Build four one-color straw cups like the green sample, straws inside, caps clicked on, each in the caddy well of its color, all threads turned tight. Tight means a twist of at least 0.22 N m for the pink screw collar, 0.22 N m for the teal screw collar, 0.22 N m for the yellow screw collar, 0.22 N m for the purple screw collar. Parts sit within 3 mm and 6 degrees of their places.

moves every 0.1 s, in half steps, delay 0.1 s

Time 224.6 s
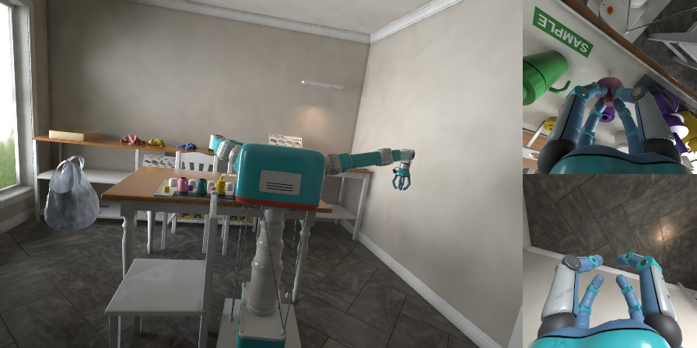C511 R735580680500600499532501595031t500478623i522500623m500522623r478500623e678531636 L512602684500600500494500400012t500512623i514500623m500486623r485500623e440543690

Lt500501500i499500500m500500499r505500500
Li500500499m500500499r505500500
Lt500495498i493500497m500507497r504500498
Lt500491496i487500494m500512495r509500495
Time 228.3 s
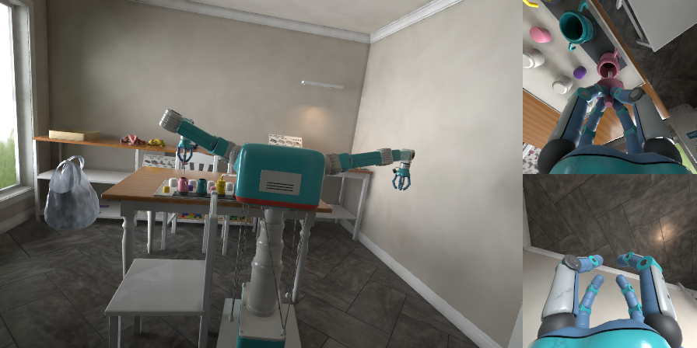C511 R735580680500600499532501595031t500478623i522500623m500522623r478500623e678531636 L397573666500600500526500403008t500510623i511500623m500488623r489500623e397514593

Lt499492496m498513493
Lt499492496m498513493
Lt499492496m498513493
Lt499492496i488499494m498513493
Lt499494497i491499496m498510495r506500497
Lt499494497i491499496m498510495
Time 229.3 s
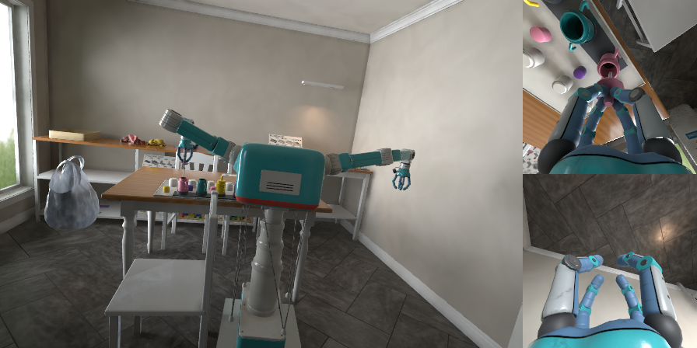C511 R735580680500600500532501595031t500478623i522500623m500522623r478500623e678531636 L397573666500600500527500404008t500510623i512500624m500488623r489500623e397514593

L499544503t499494497m498510495
L499558503t499494497m498510495
L501560502t499494497m498510495
L500554500t499494497i491499495m498510495
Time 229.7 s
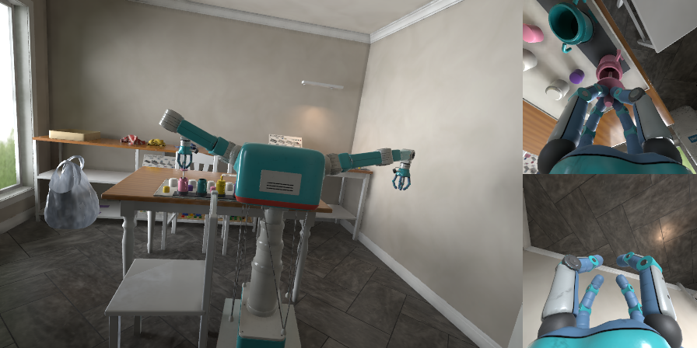C511 R735580680500600500532501595031t500478623i522500623m500522623r478500623e678531636 L397584667500600500527500404008t500510623i512500624m500488623r489500623e396514595

L500540500t499494497i491499495m498510495
L499524498t499494497i491499495m498510495
L501510497t499494497i491499496m498510495
Lt499494497i491499496m498510495
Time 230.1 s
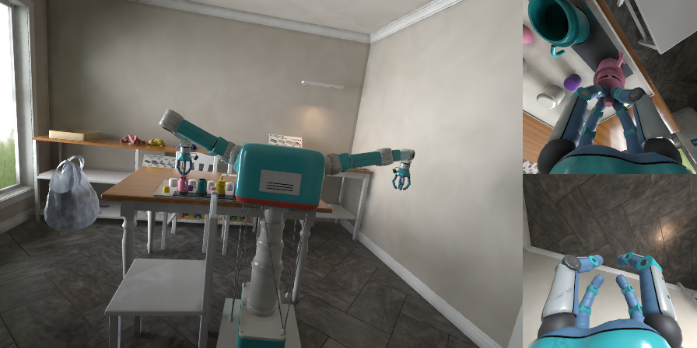C511 R735580680500600499532501595031t500478623i522500623m500522623r478500623e678531636 L397592667500600500527500404008t500510623i512500624m500488623r489500623e396515598

Lt499494497i491499496m498510495
Lt499494497i491499495m498510495
Lt499494497i491499495m498510495
Lt499494497i491499495m498510495
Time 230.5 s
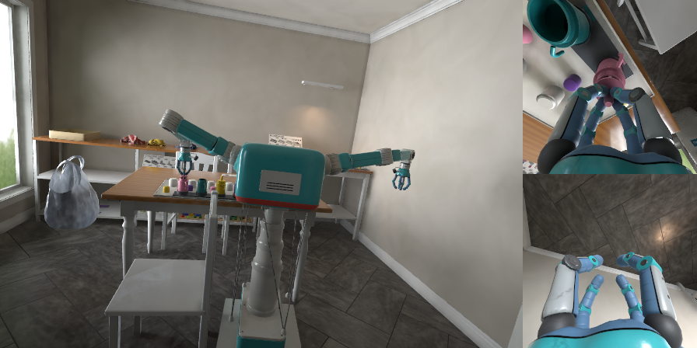C511 R735580680500600500532501595031t500478623i522500623m500522623r478500623e678531636 L397593667500600500527500404008t500510623i512500624m500488623r489500623e396515598

Lt499494497i491499496m498510495
Lt499494497i491499496m498510495
Lt499494497i491499496m498510495
Lt499494497i491499495m498510495
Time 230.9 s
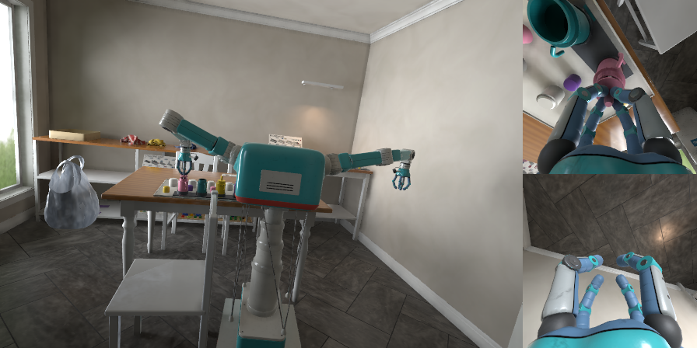C511 R735580680500600499532501595031t500478623i522500623m500522623r478500623e678531636 L397593667500600500527500404008t500510623i512500624m500488623r489500623e396515598

L500498500t499494497i491499495m498510495
L498502501t499494497i491499495m498510495
L498508501t499494497i491499496m498510495
L500512500t499494497i491499496m498510495
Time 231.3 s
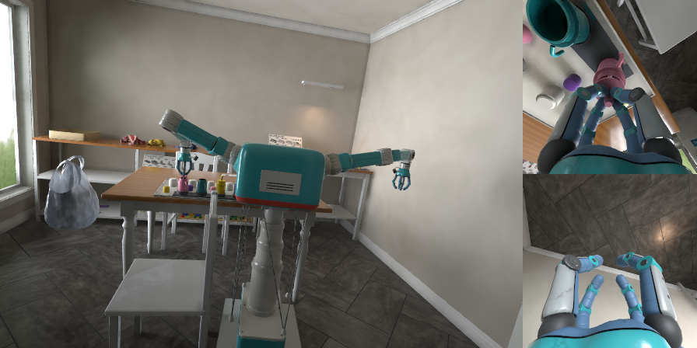C511 R735580680500600500532501595031t500478623i522500623m500522623r478500623e678531636 L397593667500600500527500404008t500510623i512500623m500488623r489500623e395515598

L499512498t499494497i491499496m498510495
L499508498t499494497i491499496m498510495
Lt499494497i491499495m498510495
Lt499494497i490499495m498510495
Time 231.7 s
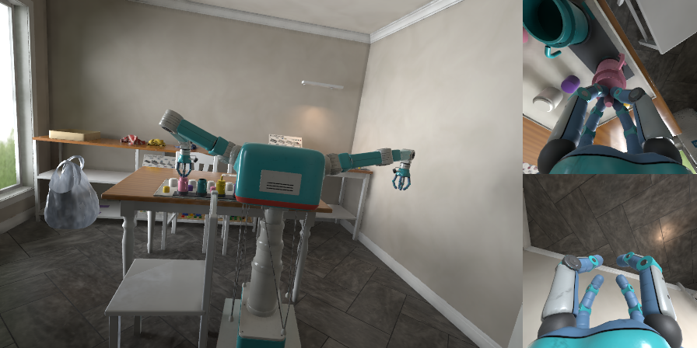C511 R735580680500600500532501595031t500478623i522500623m500522623r478500623e678531636 L397596667500600500527500404008t500510623i512500624m500488623r489500623e395515599

Lt499493497i489499495m498512495r507500497
Lt499494497i492499496m498509496r506500497
Lt500498499i497500499m499503499r502500499
Lt500501500i501500500m500499500r499500500
Lt500502500i502500500m500498500r498500500
Lt500504500i503500500m500497500r496500500
Lt500504500i504500500m500496500r495500500
Lt500511500i510500500m500490500r490500500
Li508500499m500493499r492500500
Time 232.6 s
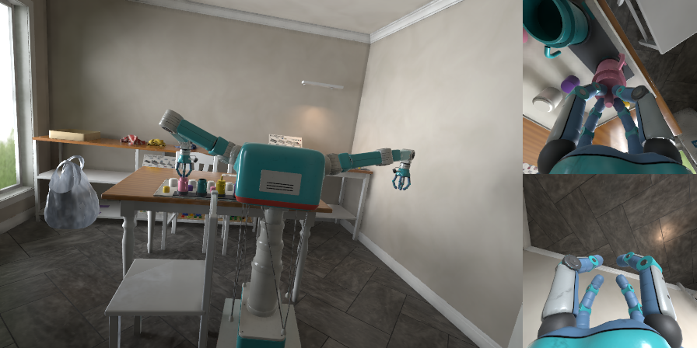C511 R735580680500600499532501595031t500478623i522500623m500522623r478500623e678531636 L397596667500600500527500404017t500514624i515500624m500484624r485500623e395515599

Lt500506499
Lm500498500
Li501500500
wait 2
L503478501
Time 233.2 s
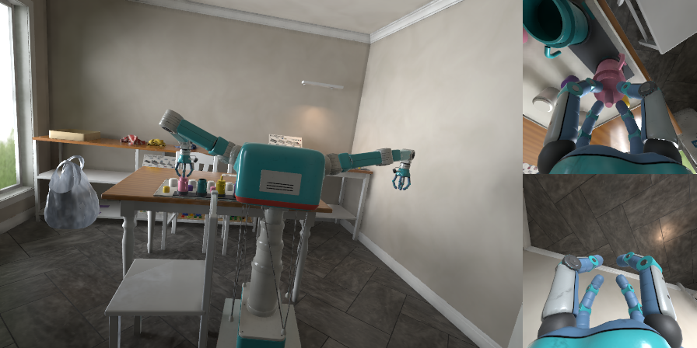C511 R735580680500600500532501595031t500478623i522500623m500522623r478500623e678531636 L397596667500600500527500404030t500522623i522500623m500478623r478500623e395515599

L510458503
L532442511e499504496
L560436522e493510509
L585452531500502500500
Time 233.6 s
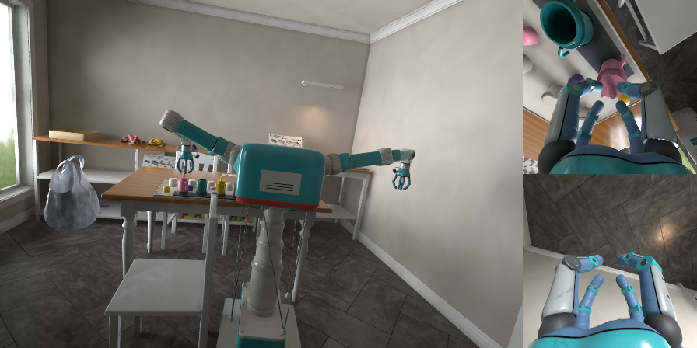C511 R735580680500600500532501595031t500478623i522500623m500522623r478500623e678531636 L400588668500600500527500404031t500522623i522500623m500478623r478500623e395515598

L603474537
L610490541
L611498543
L611500543
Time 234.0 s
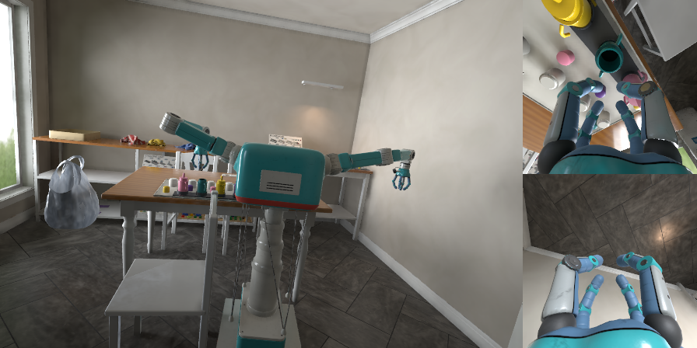C511 R735580680500600500532501595031t500478623i522500623m500522623r478500623e678531636 L422581676500600500526500403030t500522623i522500623m500478623r478500623e392518610

L612500540
L612500540
L612500540e531528630
L613502542499502498500e548518627
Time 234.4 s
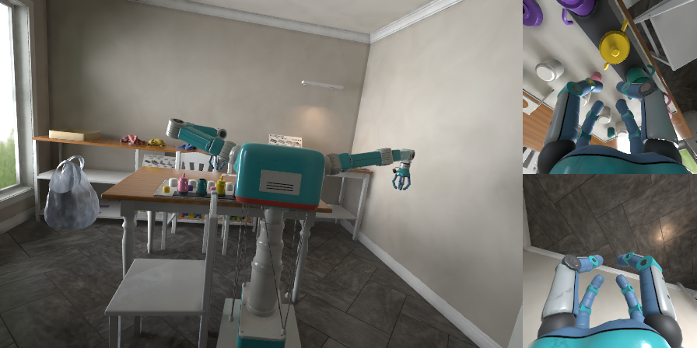C511 R735580680500600500532501595031t500478623i522500623m500522623r478500623e679531636 L446582685500600500526500403030t500522623i522500623m500478623r478500623e392526637

L613500542e558520621
L612500540e573520615
L612500540e582518605
L612500540e588512593
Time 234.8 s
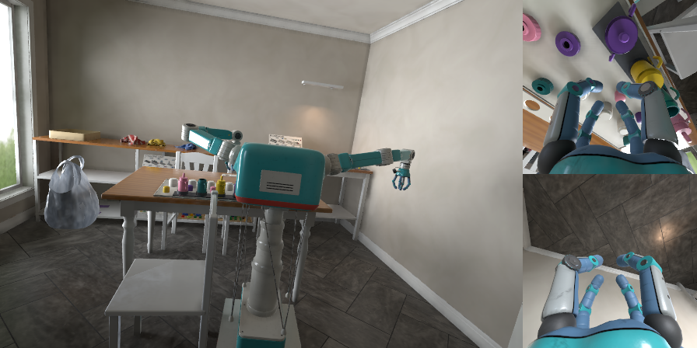C511 R735580680500600499532501595031t500478623i522500623m500522623r478500623e679531635 L471582694500600499525500403030t500522623i522500623m500478623r478500623e406530664

L612502540e591508580
L612500540
L612500540502502499500
L610500541
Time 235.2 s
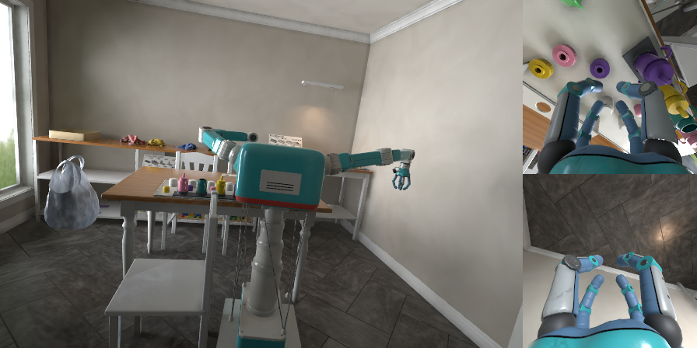C511 R735580680500600500532500595031t500478623i522500623m500522623r478500623e679531635 L499583704500600499525499403030t500522623i522500623m500478623r478500623e433533686

L610500539
L611500538
L612500540
L610502541
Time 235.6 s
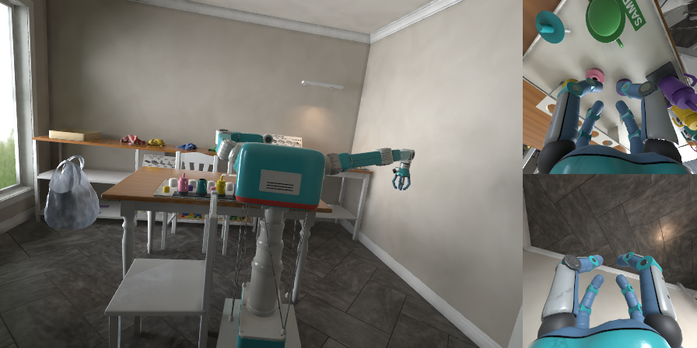C511 R735580680500600499532501595031t500478623i522500623m500522623r478500623e679531635 L521584712500600500525500403030t500522623i522500623m500478623r478500623e452534692

L605506538502502499500
L590516532
L570522524
L543524516
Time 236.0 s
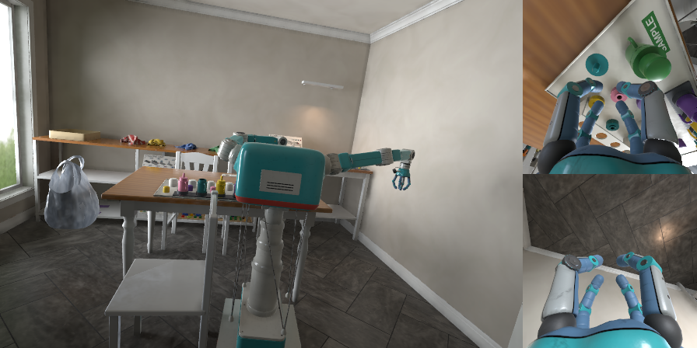C511 R735580680500600500532501595031t500478623i522500623m500522623r478500623e679531635 L546587721499600500524500403030t500522623i522500623m500478623r478500623e481536692

L520522507
L505514502
hold
hold
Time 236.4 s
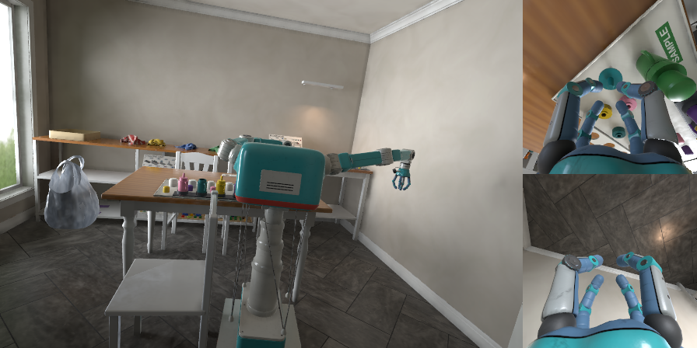C511 R735580680500600499532501595031t500478623i522500623m500522623r478500623e679531636 L550591723500600500524500403030t500522623i522500623m500478623r478500623e485538691

hold
hold
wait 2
L499510498
L497526497
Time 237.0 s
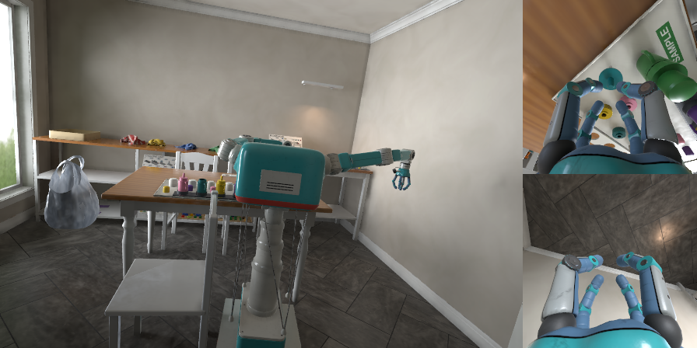C511 R735580680500600499532501595031t500478623i522500623m500522623r478500623e678531636 L550592723500600500524500403030t500522623i522500623m500478623r478500623e484539691

L499534496
L499534498
L499530498
L499524498
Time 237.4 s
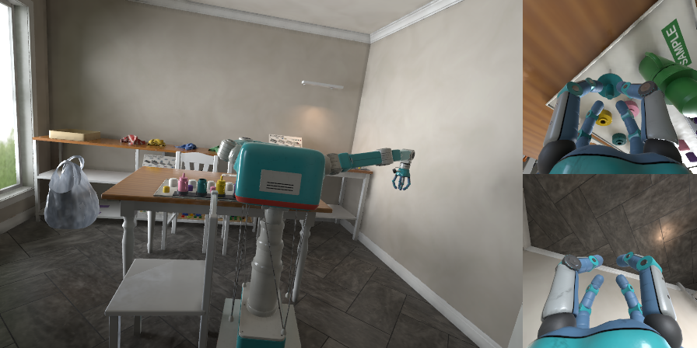C511 R735580680500600499532501595031t500478623i522500623m500522623r478500623e678531636 L550599722500600500524500403030t500522623i522500623m500478623r478500623e484542692

hold
L500500500
Lt500497501i496500500m500505500r504500500
Lt500496501r505500500
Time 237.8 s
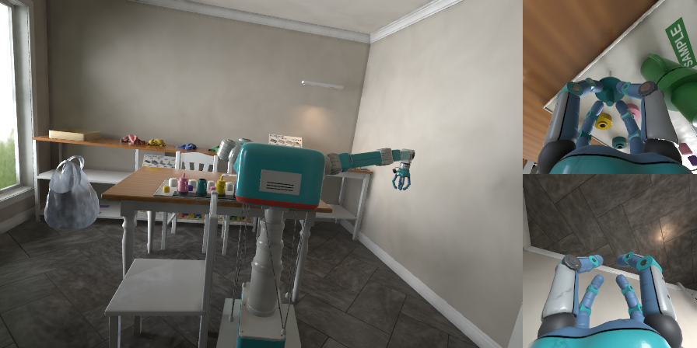C511 R735580680500600499532501595031t500478623i522500623m500522623r478500623e678531636 L550602723500600500524500403030t500521623i522500623m500478623r479500623e484544692

Lt500496500i495500500m500506500
Lt500494500i495500500m500506500r505500500
Lt500494500i495500500m500506500r505500500
Lt500495500i495500500m500506500r505500500
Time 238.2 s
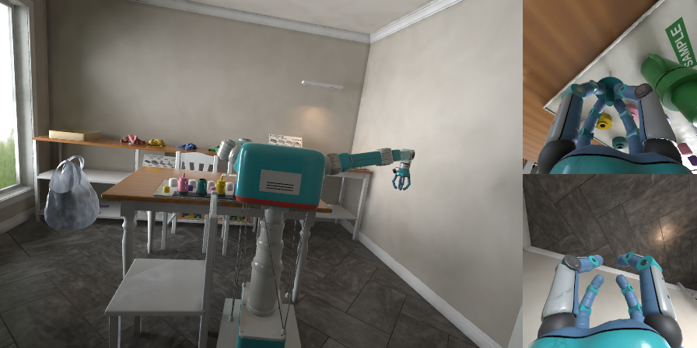C511 R735580680500600499532501595031t500478623i522500623m500522623r478500623e678531636 L550602723500600500524500403018t500516623i517500623m500484624r483500623e484544692

Lt500495500i495500500m500506500r505500500
Lt500494500i495500500m500506500r505500500
Lt500499500i495500500m500502499r505500500
Li494500500r501500500
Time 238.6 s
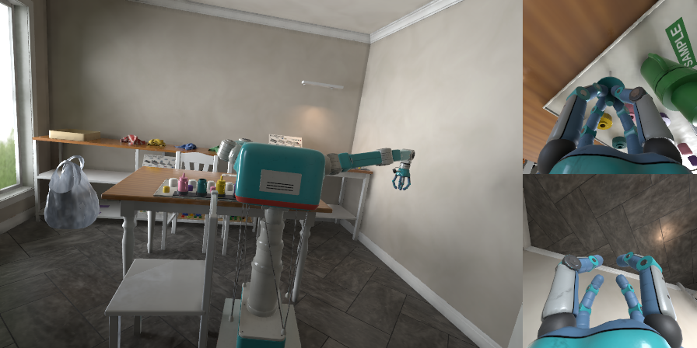C511 R735580680500600499532501595031t500478623i522500623m500522623r478500623e678531636 L550602723500600500524500403010t500511624i512500624m500488625r488500624e484544692

Lt500495497i495500497m500508496r506500497
Lt500490495i491500494m500513494r511500494
Li490500493m500514493r512500493
Lm500513494
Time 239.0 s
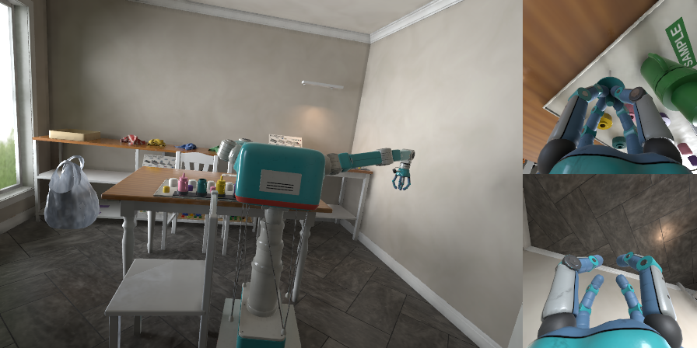C511 R735580680500600499532501595031t500478623i522500623m500522623r478500623e678531636 L550602723500600500524500403008t500511624i511500623m500489624r489500624e484544692

Li491500495
hold
hold
L497480497
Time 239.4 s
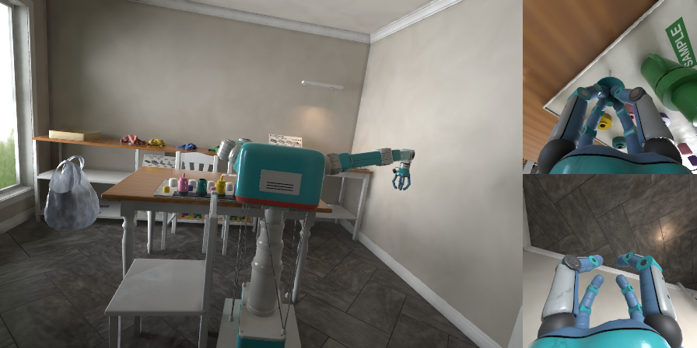C511 R735580680500600499532501595031t500478623i522500623m500522623r478500623e678531636 L550602723500600500524500403008t500511624i511500623m500489624r489500623e484544692

L488460492
L463444482
L438440473
L415448464
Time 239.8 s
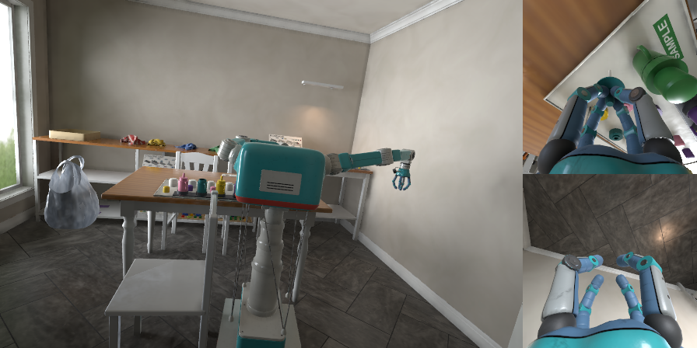C511 R735580680500600499532501595031t500478623i522500623m500522623r478500623e678531636 L544593720500600501524501403008t500511624i511500623m500489624r489500623e479540693

L403458456
L396470453498500501500
L393474452
L393476452
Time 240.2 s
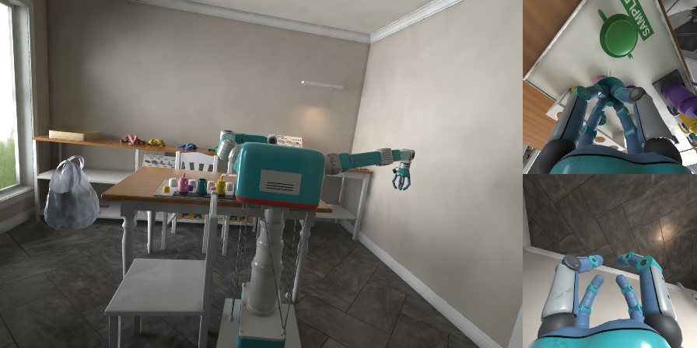C511 R735580680500600499532501595031t500478623i522500623m500522623r478500623e678531636 L522585711500600500524500403008t500511624i511500623m500489624r489500623e455534693

L393478452
L394478453
L394476453e397484444
L394476453e401480433
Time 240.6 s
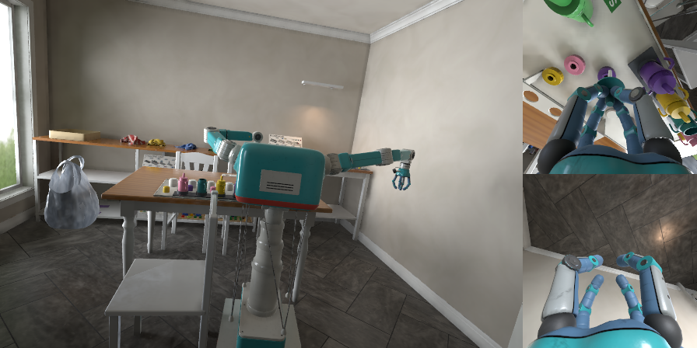C511 R735580680500600499532501595031t500478623i522500623m500522623r478500623e678531636 L499580701500600500524500403008t500511624i511500623m500489624r489500623e431532685

L394476453498498501500e406482423
L394476453e410484413
L394476453e417484402
L394476453e426482392
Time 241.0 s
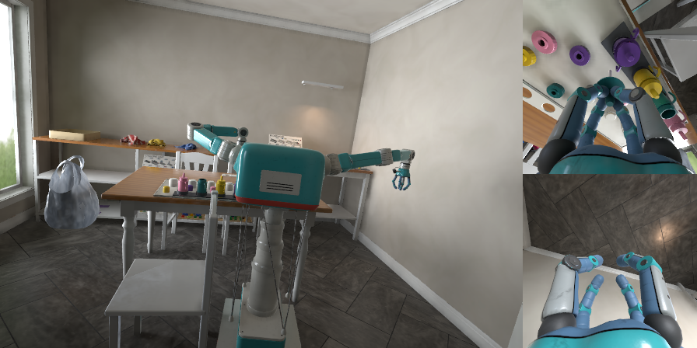C511 R735580680500600499532501595031t500478623i522500623m500522623r478500623e678531636 L475576691500600500524500403008t500511624i511500623m500489624r489500623e409528668

L394476453e434480380
L394476453
L394478453
L394480453
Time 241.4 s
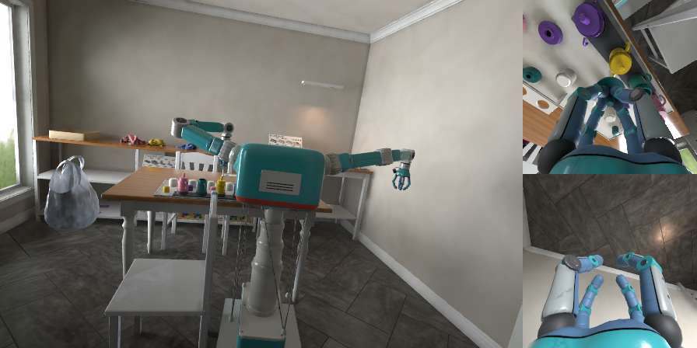C511 R735580680500600499532501595031t500478623i522500623m500522623r478500623e678531636 L451571681500600500524500403008t500511624i511500623m500489624r489500623e395524641

L396484455
L412494461
L430506469
L454516481
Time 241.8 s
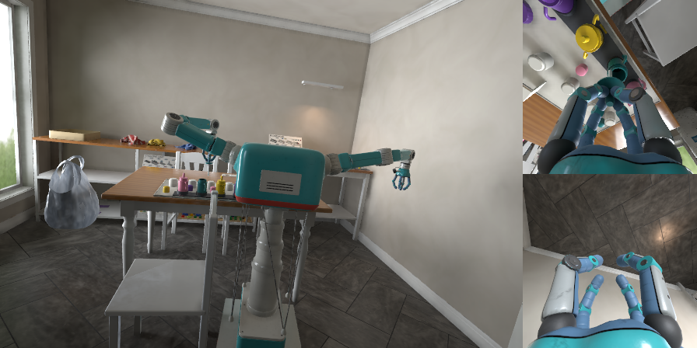C511 R735580680500600500532501595031t500478623i522500623m500522623r478500623e678531636 L431569672501600500525500403008t500511624i511500623m500489624r489500623e392518613

L477518492
L492512497501500502500
L497502499
hold
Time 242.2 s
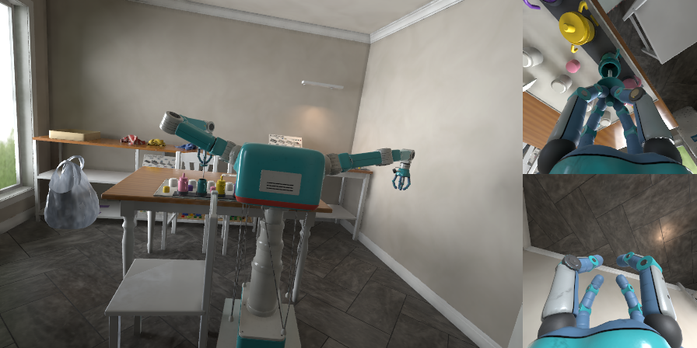C511 R735580680500600499532501595031t500478623i522500623m500522623r478500623e678531636 L426573671500600500524500403008t500511624i511500623m500489624r489500623e393517606

hold
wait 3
L500512500
L498528501
L498546501
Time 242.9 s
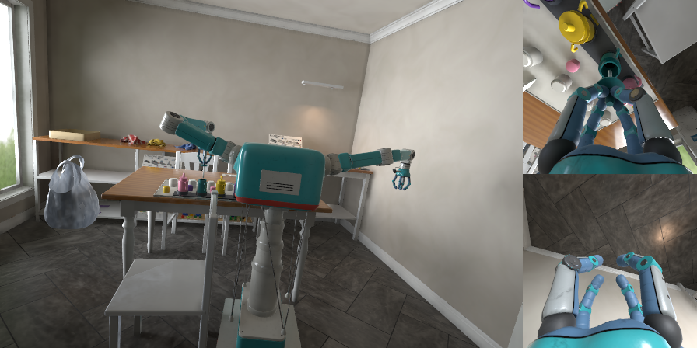C511 R735580680500600500532501595031t500478623i522500623m500522623r478500623e678531636 L426575671500600500525500403008t500511624i511500623m500489624r489500623e393517606

L498558501
L500560500
L500552500
L499538498m499513493
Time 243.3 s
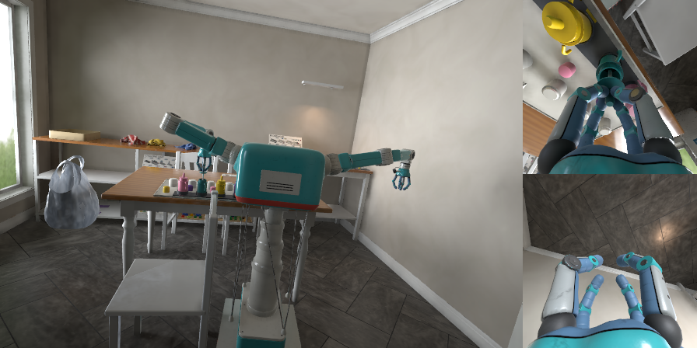C511 R735580680500600500532501595031t500478623i522500623m500522623r478500623e678531636 L425586671500600500525500403008t500511624i511500623m500489624r489500623e393517608

L499524498m499513493
L500510500m499513493
Lm499513494
L499498498m499512494
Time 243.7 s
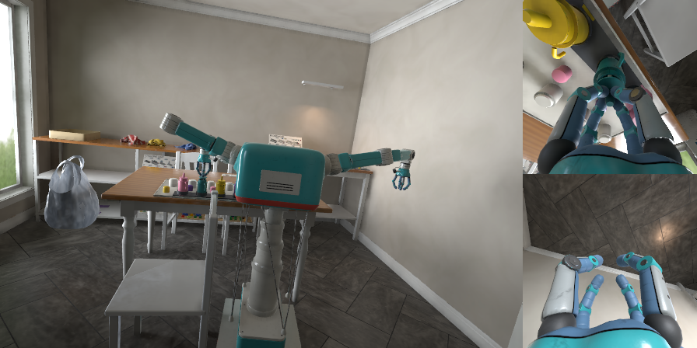C511 R735580680500600500532501595031t500478623i522500623m500522623r478500623e678531636 L425592671500600500525500403008t500511624i511500623m500489624r489500623e392518610

Li491501496m499513494
Li491501496m499513493r511501494
Li491501496m499513493r511501494
Li491501495m499513493r511501494
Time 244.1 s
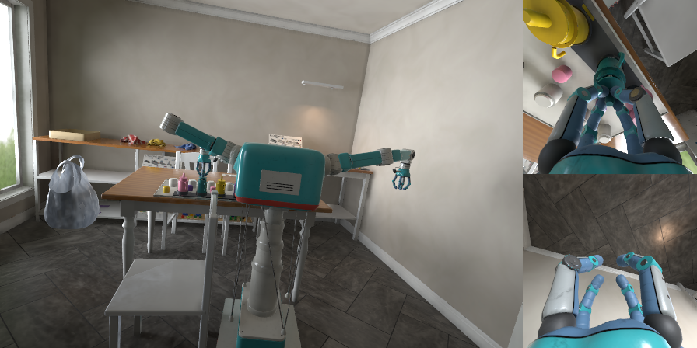C511 R735580680500600500532501595031t500478623i522500623m500522623r478500623e678531636 L425592671500600500525500403008t500511624i511500623m500489624r489500623e392518610

Li491501495m499513493r511501494
Li491501495m499512493r511501494
Li491501495m499512493r511501494
Li491501495m499512493r511501494
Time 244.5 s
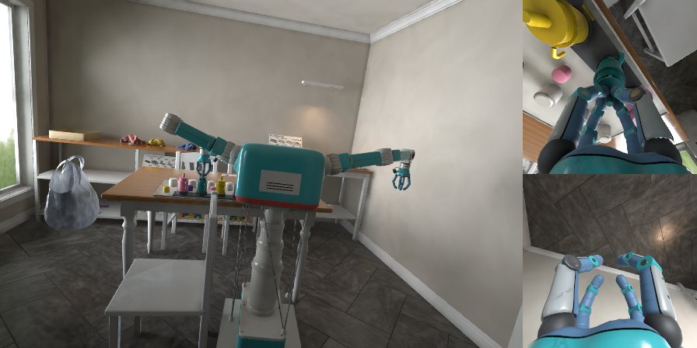C511 R735580680500600499532501595031t500478623i522500623m500522623r478500623e678531636 L425592671500600500525500403008t500511624i511500623m500489624r489500623e392518610

L500502500i491501495m499512494r511501494
L500508500i491501496m499512494r511501494
L500512500i491501496m499512494r511501494
L500512500i491501496m499513494r511501494
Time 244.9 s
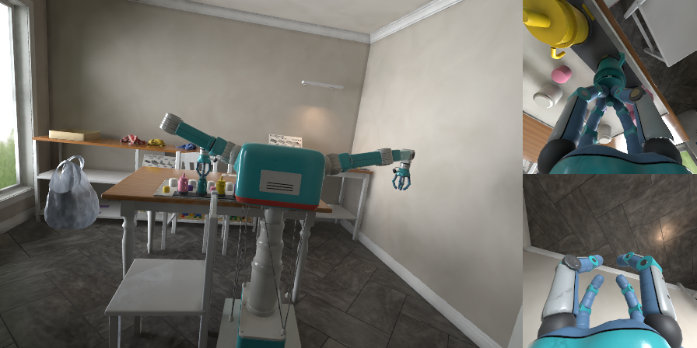C511 R735580680500600500532501595031t500478623i522500623m500522623r478500623e678531636 L425593671500600500525500403008t500511624i511500623m500489624r489500623e392518610

L500506500i491501495m499513494r511501494
Li491501495m499513494r511501494
Li491501495m498512494r511501494
Li491501495m498512493r511501494
Lt500494497i493501496m499509495r509501495
Lt500498499i498500499m500503499r503500499
Lt500501500i501500500m500499500r499500500
Lt500502500i502500500m500498500r498500500
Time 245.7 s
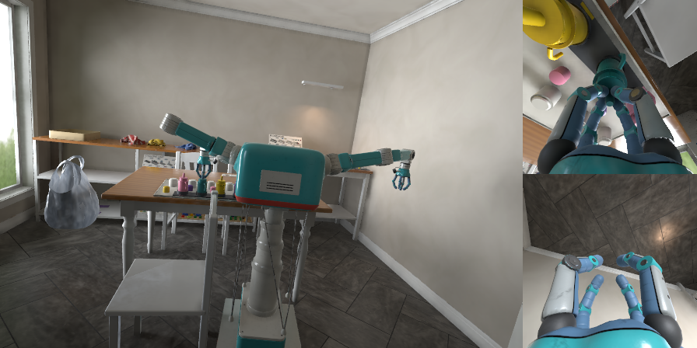C511 R735580680500600500532501595031t500478623i522500623m500522623r478500623e678531636 L425595671500600500525500403010t500512624i512500623m500488624r488500624e392519611

Lt500503500i503500500m500497500r497500500
Lt500504500i504500500m500496500r496500500
Lt500510500i510500500m500489500r490500500
Li508500500m500491499r492500499
Lt500506499r494500500
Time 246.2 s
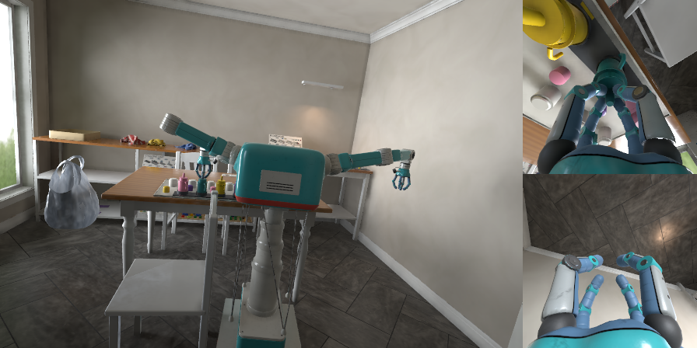C511 R735580680500600499532501595031t500478623i522500623m500522623r478500623e678531636 L425595671500600500525500403019t500517624i516500623m500484624r484500624e392519611

Lm500497499r497500500
Lm500499500
hold
hold
L499480498
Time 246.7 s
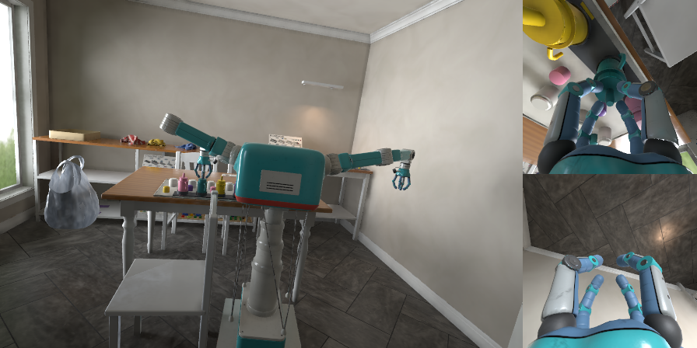C511 R735580680500600500532501595031t500478623i522500623m500522623r478500623e678531636 L425595671500600500525500403032t500522623i522500623m500477623r478500623e392519611

L502460499500498500500
L513442506500486500500
L527434513500470500500
L545460528500446500500
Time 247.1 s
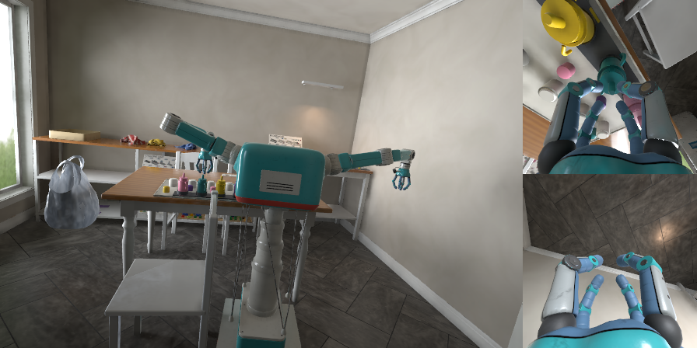C511 R735580680500600500532501595031t500478623i522500623m500522623r478500623e678531636 L427586672500600500532500405032t500522623i522500623m500477623r478500623e392518610

L562496538500426500500
L572516541499420498500
L572520541501418497500e506530598
L571518539502416499500
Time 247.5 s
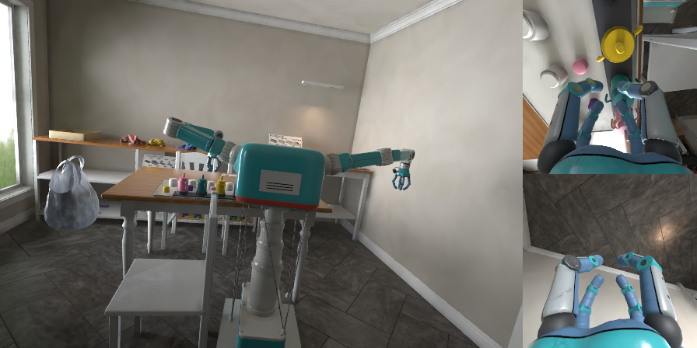C511 R735580680500600499532501595031t500478623i522500623m500522623r478500623e678531636 L441585680500600499576499435032t500522623i522500623m500477623r478500623e391524625

L571518539502416499500t500504500i505500500m500496500r496500500
L571520539500416500500t500513500i513500500m500487500r487500500
L571520539500416500500t500520500i521500500m500479500r479500500
L571520539502416499500t500518500i519500500e542522585
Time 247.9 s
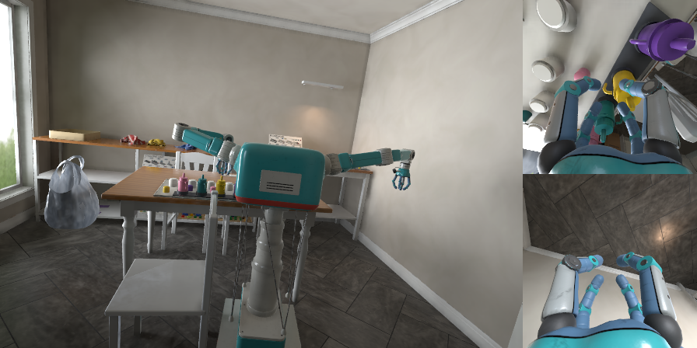C511 R735580680500600499532501595031t500478623i522500623m500522623r478500623e679531636 L459591690500600499600500500052t500533623i532500623m500468624r468500624e397532652

L571520539502416499500t500511500e546518579
L571520539502416499500e551518575
L571520539499416498500i502500500r497500500
L571518539499416498500
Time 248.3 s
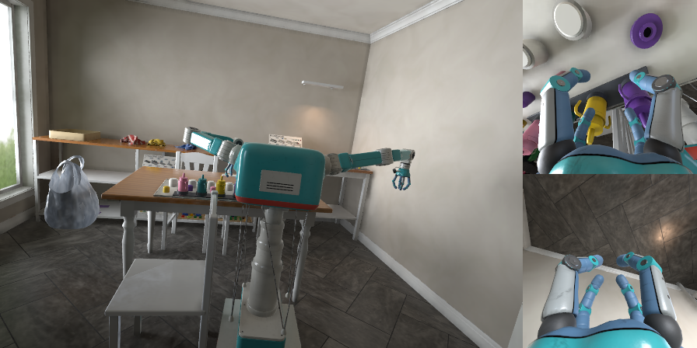C511 R735580680500600500532501595031t500478623i522500623m500522623r478500623e679531636 L475596699500600499580500560074t500544623i544500623m500457623r457500623e409536669

L571520539502418499500
L571524539502418499500
L566528537502422499500
L550542528500440500500
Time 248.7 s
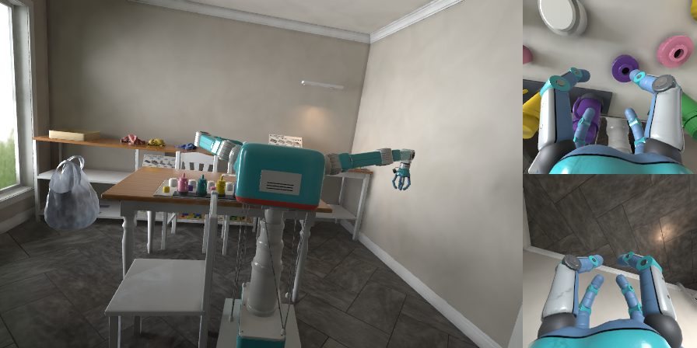C511 R735580680500600499532501595031t500478623i522500623m500522623r478500623e679531636 L488601707500600500538500593074t500544623i544500623m500456623r456500623e419540679

L533552517500460500500
L516546507502480499500
L504532500502494499500
L499514498
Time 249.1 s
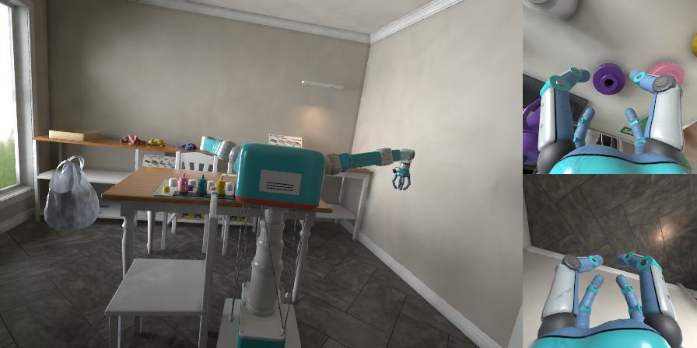C511 R735580680500600499532501595031t500478623i522500623m500522623r478500623e678531636 L495611710500600500513500599074t500544623i544500623m500456623r456500623e428546684

hold
hold
hold
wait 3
L497512499
